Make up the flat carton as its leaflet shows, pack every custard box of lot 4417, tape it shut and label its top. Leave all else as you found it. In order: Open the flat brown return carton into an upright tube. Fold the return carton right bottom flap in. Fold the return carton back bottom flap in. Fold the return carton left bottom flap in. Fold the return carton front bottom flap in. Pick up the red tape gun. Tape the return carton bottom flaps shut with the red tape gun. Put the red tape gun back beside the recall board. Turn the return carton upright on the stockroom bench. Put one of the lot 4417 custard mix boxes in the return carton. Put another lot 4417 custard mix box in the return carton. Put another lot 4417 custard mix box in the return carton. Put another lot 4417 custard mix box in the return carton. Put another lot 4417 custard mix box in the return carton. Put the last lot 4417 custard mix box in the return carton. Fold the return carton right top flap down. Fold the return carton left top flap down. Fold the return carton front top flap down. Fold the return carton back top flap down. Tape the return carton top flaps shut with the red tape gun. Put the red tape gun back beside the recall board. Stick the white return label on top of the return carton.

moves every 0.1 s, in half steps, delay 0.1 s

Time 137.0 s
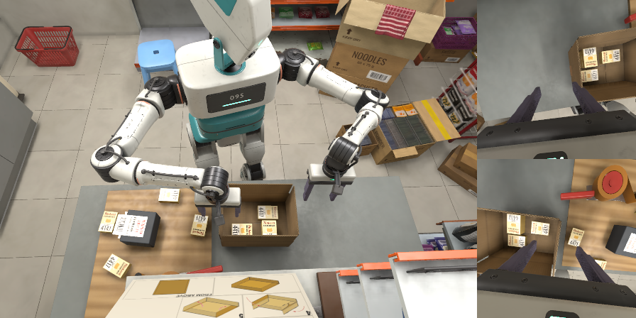C563 R479730320501600501400501502100e403673340 L569727331500599486400500500080e611684398

R383510539513502501500
R386520542513502501500
R391532546511502500500
R397546551510502502500
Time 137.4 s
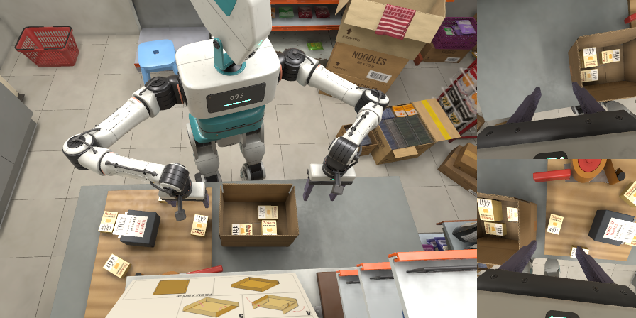C563 R454733329501600509400501503100e381679353 L569727331500599486400500500080e611684398

R407558553510502502500
R423574556510500502500
R438586558508500501500
R456596557
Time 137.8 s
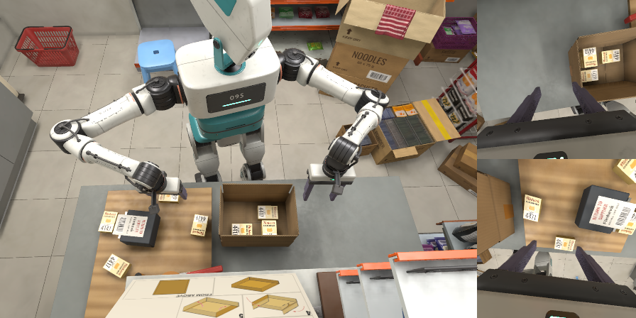C563 R435747341501599515400500504100e367685369 L569727331500599486400500500080e611684398

R471594553504500502500
R486558531
R496518509
hold
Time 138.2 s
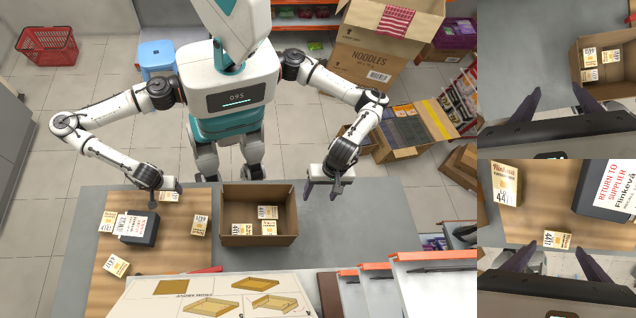C563 R429763350501598518400500504100e364687375 L569727331500599486400500500080e611684398

hold
R501534498
R501566498
R500566500
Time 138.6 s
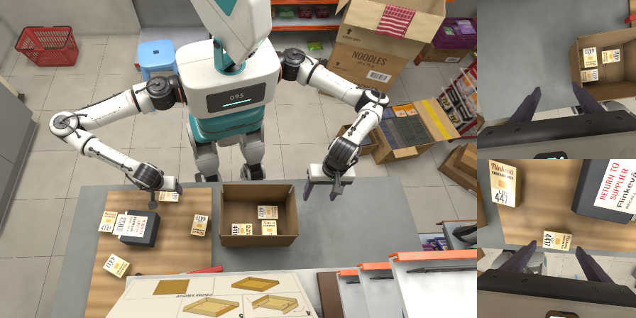C563 R429768350500598518400500504100e365689374 L569727331500599486400500500080e611684398

R501548498
R500526500
hold
hold
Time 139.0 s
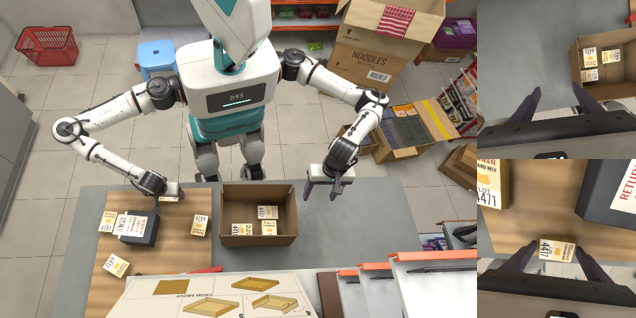C563 R429777350500598518400500504100e366690373 L569727331500599486400500500080e611684398

hold
R501498498500500500497
hold
R500500500
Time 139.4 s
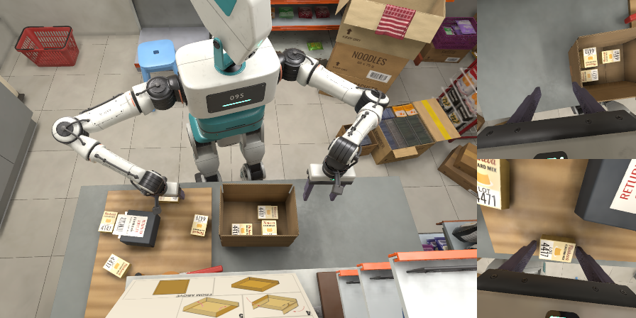C563 R430777350500598518400500504098e366690373 L569727331500599486400500500080e611684398

R500500500500500500497
hold
R500500500500500500497
hold
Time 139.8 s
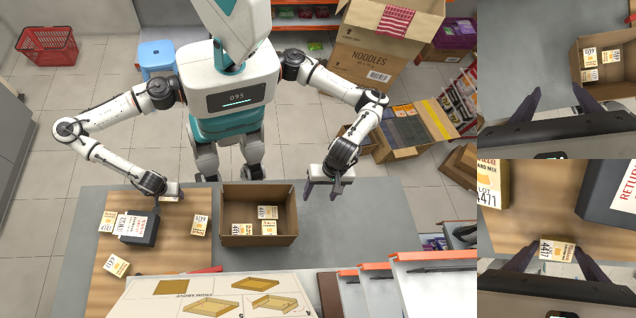C563 R429777350500598518400500504092e366690373 L569727331500599486400500500080e611684398

R500500500500500500497
hold
R500500500500500500497
hold
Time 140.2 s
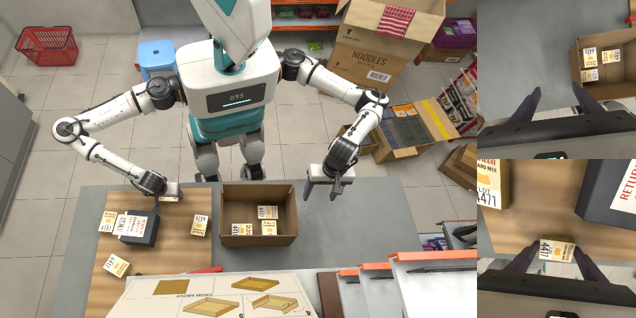C563 R429777350500598518400500504086e366690373 L569727331500599486400500500080e611684398

R500500500500500500497
hold
R500500500500500500497
hold
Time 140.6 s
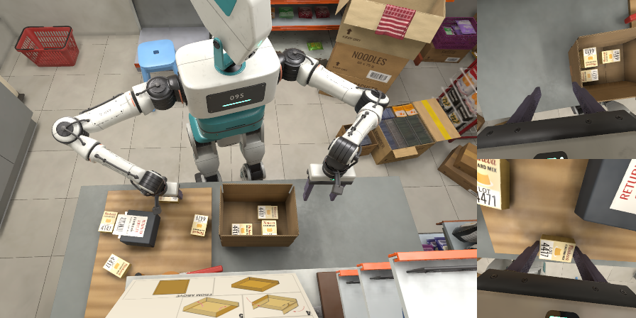C563 R429777350500598518400500504080e366690373 L569727331500599486400500500080e611684398

R500500500498500499497
hold
hold
R500494500
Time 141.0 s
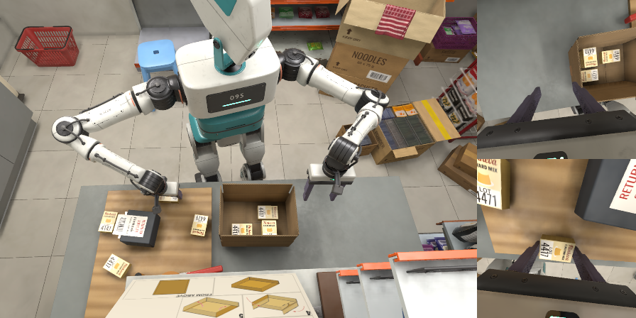C563 R429777350501599517400500504079e365690373 L569727331500599486400500500080e611684398

R506458496
R514418489501500498500e501480494
R530406480503500497500
R545412472
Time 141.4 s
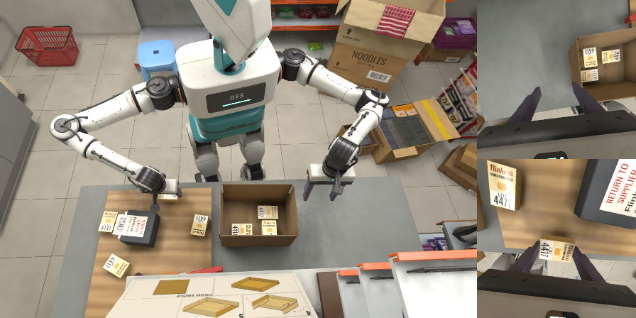C563 R433762347502598517400501504079e366687371 L569727331500599486400500500080e611684398

R556420466503498497500
R562422463
R565424465502498496500
R569426467e552470444
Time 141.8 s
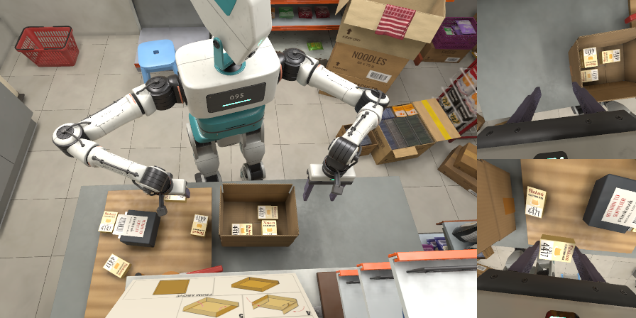C563 R446745340504598519400503503079e376683358 L569727331500599486400500500080e611684398

R573432468e561466444
R578436471503498499500e570466445
R583444475
R588450477
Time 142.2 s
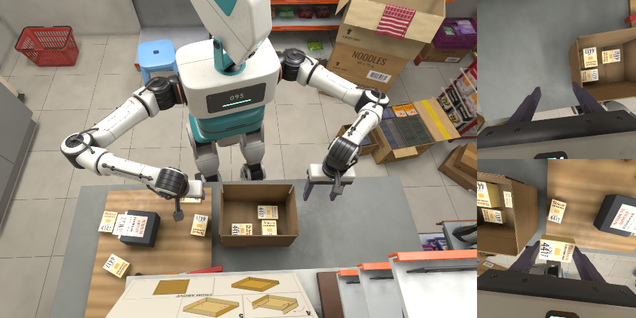C563 R463730333504598521400504502079e391676346 L569727331500599486400500500080e611684398

R595460482498500499500
R599472488497498501500
R600488495
R600504502497498503500
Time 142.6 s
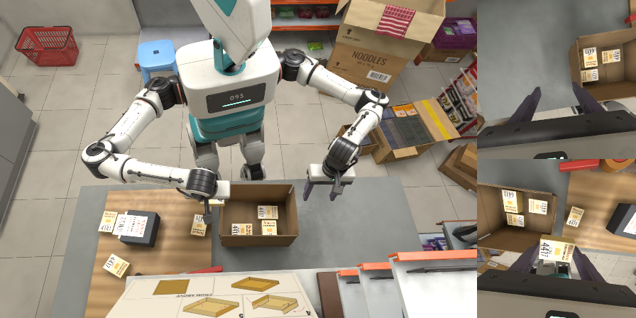C563 R487724330502598520400502501079e412671337 L569727331500599486400500500080e611684398

R596524509497500503500
R588542514497500503500e577506488
R561566511e552518492
R534588508498500499500e525532493
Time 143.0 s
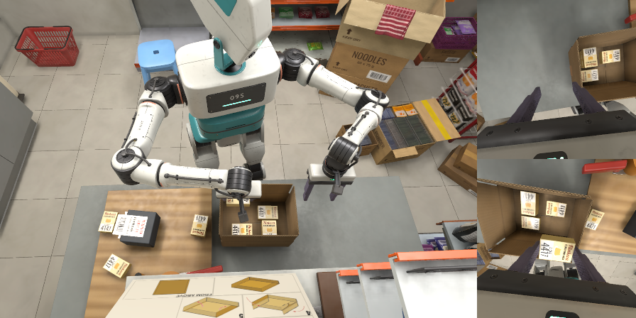C563 R503733332500598518400500500079e429672334 L569727331500599486400500500080e611684398

R512602503498500499500
R503606499
R500608500
R498606499
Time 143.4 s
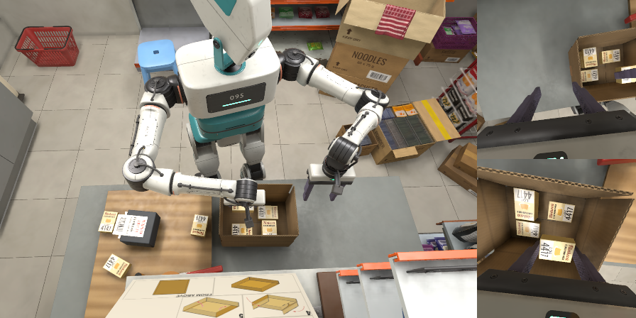C563 R505756333499598518400499500079e431684332 L569727331500599486400500500080e611684398

R498598499
R500588500e504536502
R500566500
R500540500
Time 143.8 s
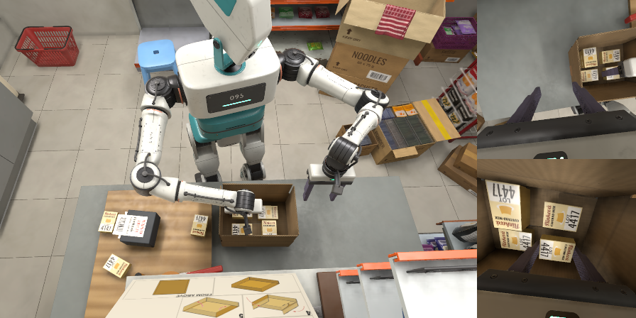C563 R504775333500598518400500500079e432693333 L569727331500599486400500500080e611684398

R500518500
R500506500
hold
hold
R500500500500500500521
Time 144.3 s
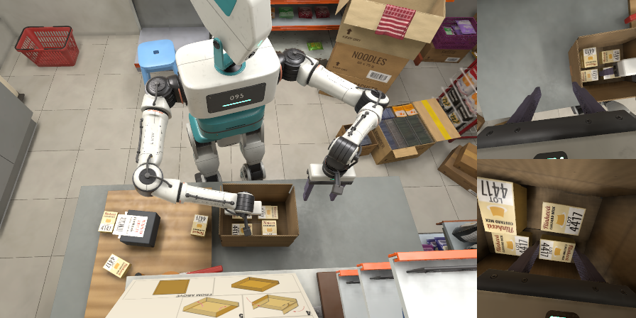C563 R505778332500598517400500500079e433694333 L569727331500599486400500500080e611684398

hold
hold
hold
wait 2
R500480500
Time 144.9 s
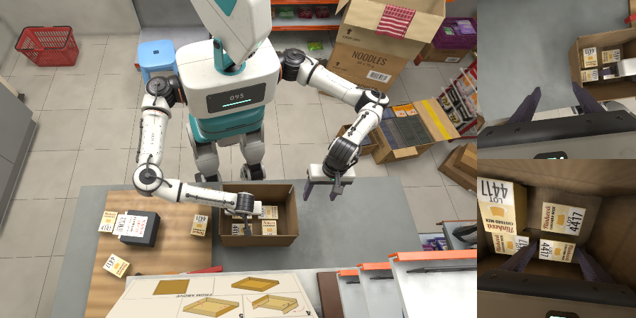C563 R505778332500598517400500500100e433694333 L569727331500599486400500500080e611684398

R500448500
R500416500
R500392500
R500380500e493436501
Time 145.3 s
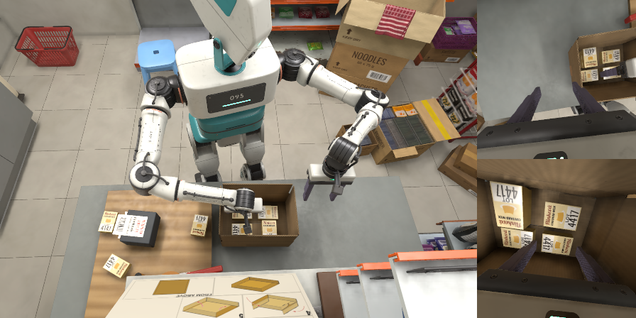C563 R505764332500599517400500500100e431686332 L569727331500599486400500500080e611684398

R500378500
R491386496500502500500
R476398485497504501500
R451416472497510503500
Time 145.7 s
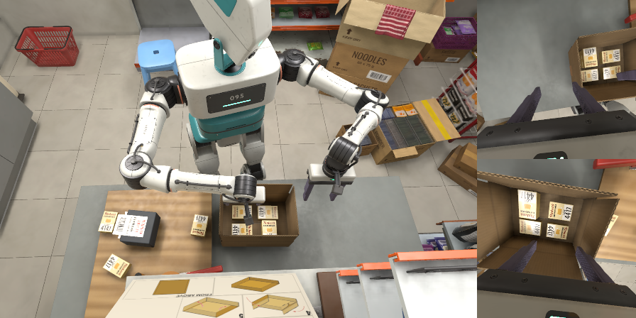C563 R503738332500599516400500501100e428674333 L569727331500599486400500500080e611684398

R425436457495516502500
R405454448490518502500e419478517
R398466445490518502500e416480523
R396476444490518502500
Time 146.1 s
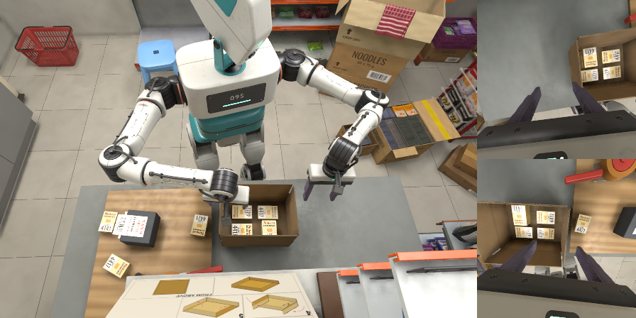C563 R486725322501599510401499513100e412668337 L569727331500599486400500500080e611684398

R393486445492516503500
R391496444492516503500
R389504445492514503500
R390512448492514503500e437510534
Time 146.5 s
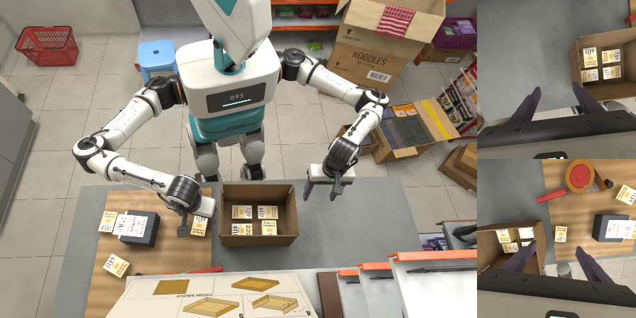C563 R462722310501600504403500526100e395671344 L569727331500599486400500500080e611684398

R391522450492514503500
R394530452492512503500
R395538455494510504500
R397546455495510502500
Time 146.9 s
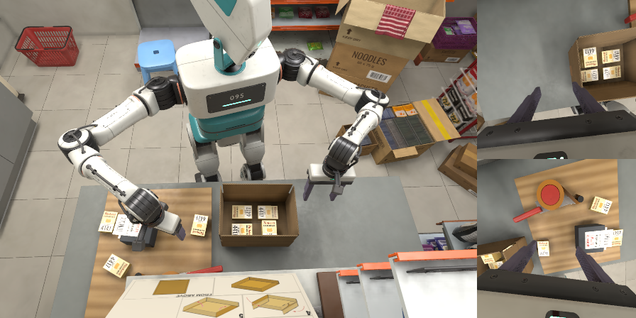C563 R437728300499600499406500535100e383675352 L569727331500599486400500500080e611684398

R399552456495508502500
R402558460495506502500e468518528
R405564463495506502500e474516524
R408570465497506501500e481520518
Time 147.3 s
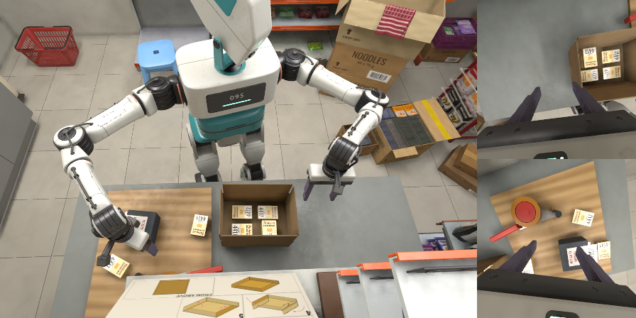C563 R415740291498600496408500540100e376680358 L569727331500599486400500500080e611684398

R412576466497506501500e489522510
R414580467
R417584471497502501500
R438564477497502501500
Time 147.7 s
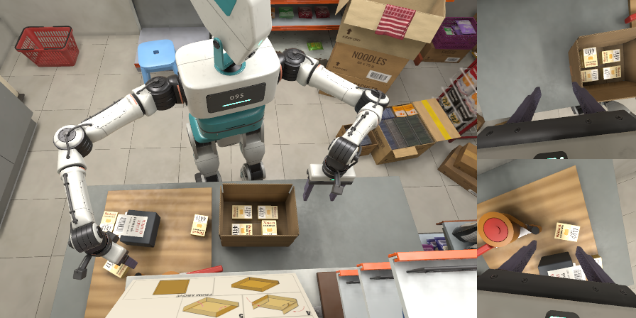C563 R395757284498600495410500543100e375685359 L569727331500599486400500500080e611684398

R472530488
hold
hold
hold
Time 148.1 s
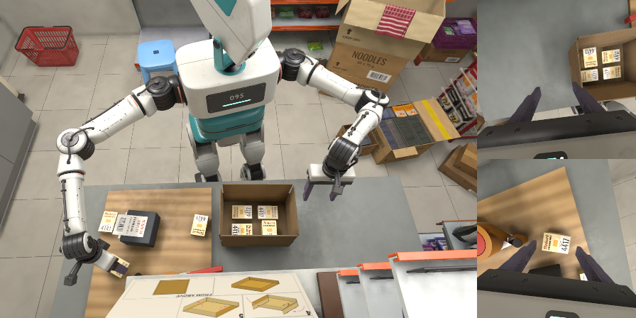C563 R389763282497600494410500544100e375686359 L569727331500599486400500500080e611684398

hold
R501534498
R499566497500502500500
R498568499
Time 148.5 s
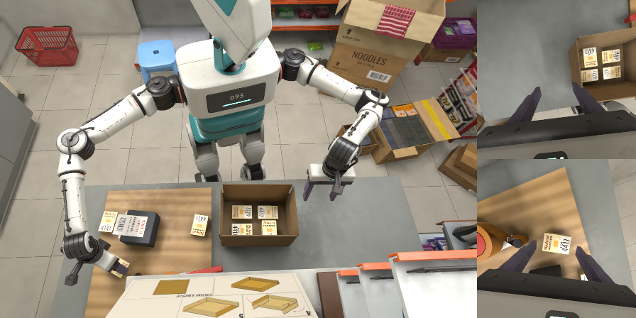C563 R389768282497600494410500544100e376688358 L569727331500599486400500500080e611684398

R498548499
R500524500
hold
hold
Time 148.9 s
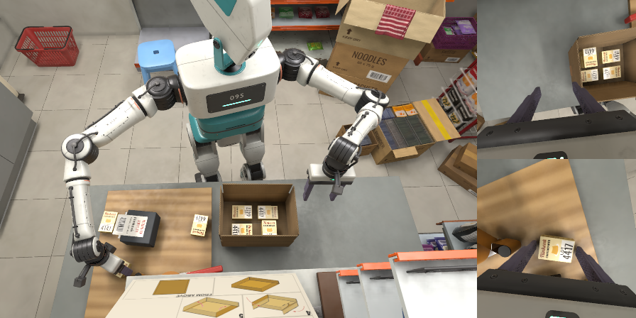C563 R389777281497600494411500545100e377691357 L569727331500599486400500500080e611684398

hold
R500500500500500500497
hold
hold
R500500500500500500497
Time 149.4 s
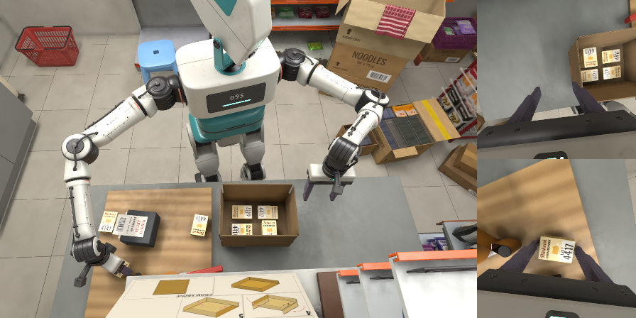C563 R389777281497600494411500545097e377691357 L569727331500599486400500500080e611684398

hold
R500500500500500500497
hold
R500500500500500500497
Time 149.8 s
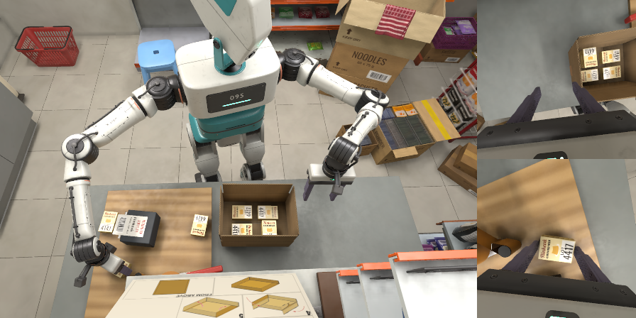C563 R389777281497600494411500545092e377691357 L569727331500599486400500500080e611684398

hold
R500500500500500500497
hold
R500500500500500500497
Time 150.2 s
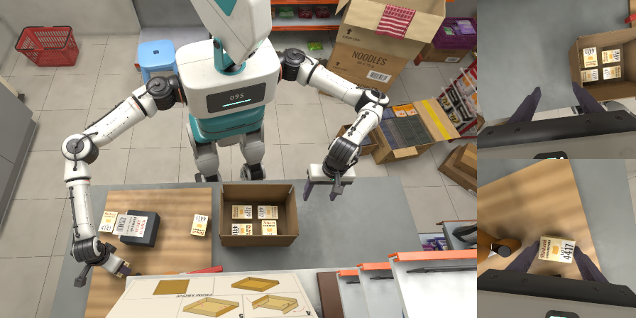C563 R389777281497600494411500545086e377691357 L569727331500599486400500500080e611684398

hold
R500500500500500500497
hold
R500500500500500500497
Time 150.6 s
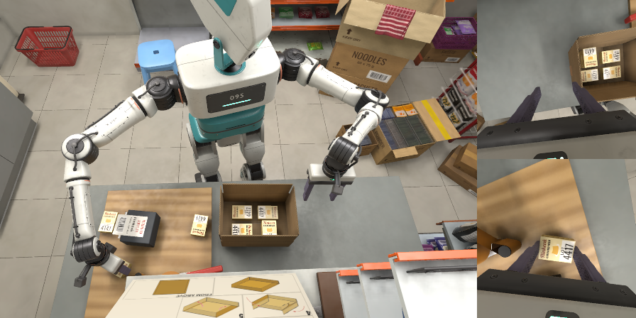C563 R389777281497600494410500545079e377691357 L569727331500599486400500500080e611684398

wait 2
R502492501
R517456507498498499500
R537418516499498497500e481470518
R568414529500494496500e482472516
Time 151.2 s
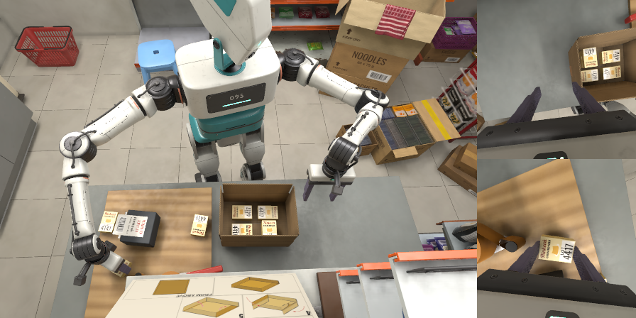C563 R393768283498600493410501544079e375687359 L569727331500599487400500500080e611684398

R594430539501492494500e490480513
R605440543501492494500e494486508
R609440545501492492500e503484497
R612444544501490492500e508484491
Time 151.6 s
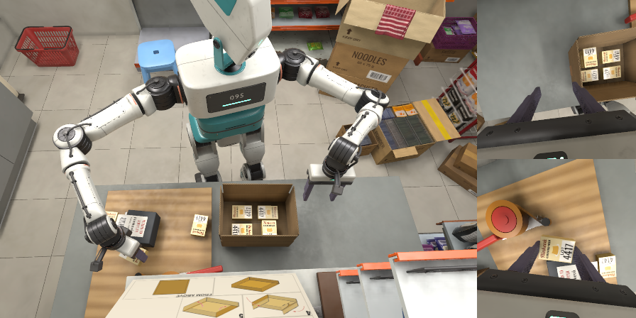C563 R415753292503600492408506538079e374683361 L569727331500599487400500500080e611684398

R612446542501490494500e516482483
R612450544502490494500
R611450546502490494500
R614452545502490496500
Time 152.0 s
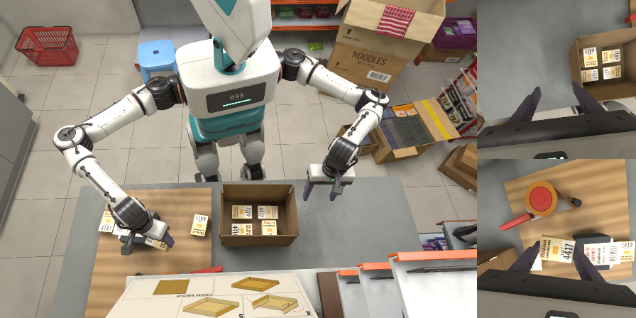C563 R440742301507599493405509531079e379680355 L569727331500599487400500500080e611684398

R613454547502490496500
R613458547502490496500e554472460
R612462549501490498500e563468460
R614464549501490498500e575472458
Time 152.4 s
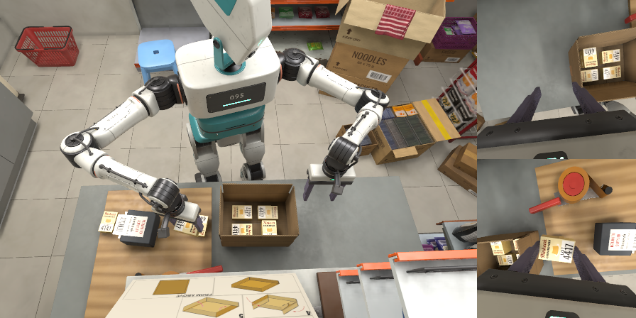C563 R465732311509599494403510524079e391674346 L569727331500599486400500500080e611684398

R615468547503490499500e583474460
R615474547502488501500e592472464
R616478548499488502500
R617484546499488502500
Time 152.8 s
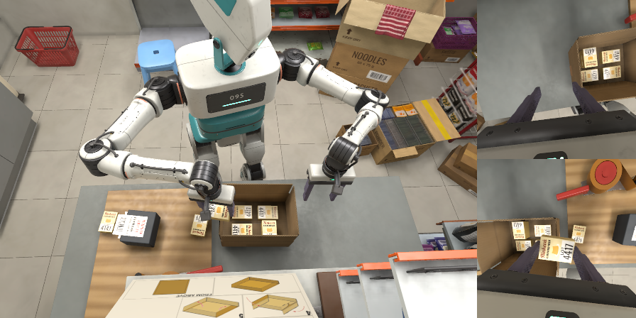C563 R491726322508600495402509516079e412668338 L569727331500599487400500500080e611684398

R617492546498488504500
R617504542498488506500e623484492
R618514536498486506500e627490503
R609534525497486507500e624504510
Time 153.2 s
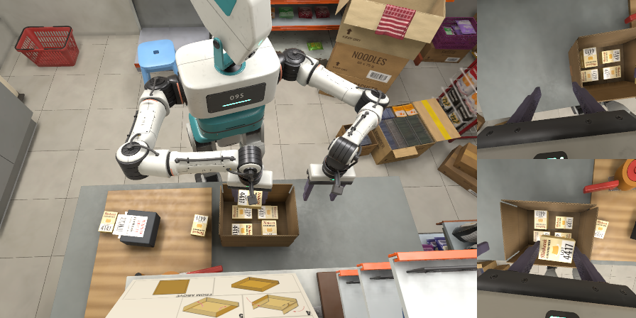C563 R517726331504600495400504506079e439665335 L569727331500599486400500500080e611684398

R591554516496488509500
R557576505
R524596500498498499500
R503608497
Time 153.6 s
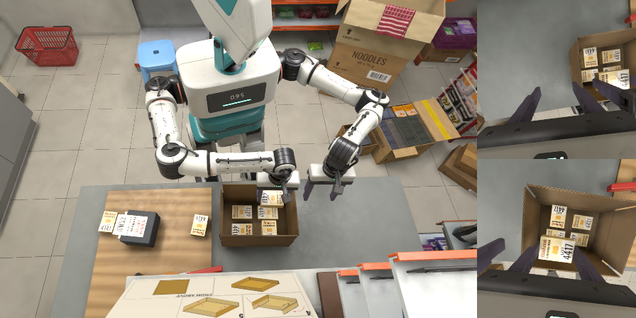C563 R531746333499600493400500501079e456672337 L569727331500599486400500500080e611684398

R500610500e505552493
R501602498e502548496
R501590498e507546499
R498568499e504536500
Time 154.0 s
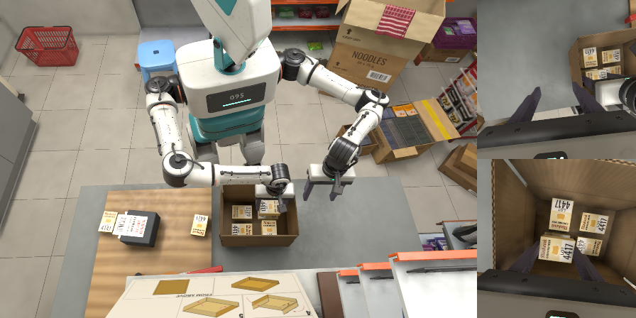C563 R531765332500600493400500501079e457683336 L569727331500599486400500500080e611684398

R498542499e500518500
R500520500e500508500
Re502502501
hold
